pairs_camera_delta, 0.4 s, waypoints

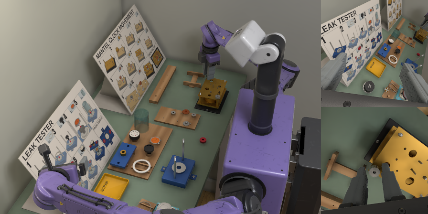R 201 -138 2245, 0 75 66, 40 60 -69, 27. L -264 164 1513, 2 -20 98, 98 -17 -6, 94. Base. Camera 1461, 0 -75 -66

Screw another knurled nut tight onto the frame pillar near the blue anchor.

R: position x=+0 y=-2 z=-2 rotation rx=+0.0 ry=-42.3 rz=-36.9 | L: position x=+0 y=+0 z=+0
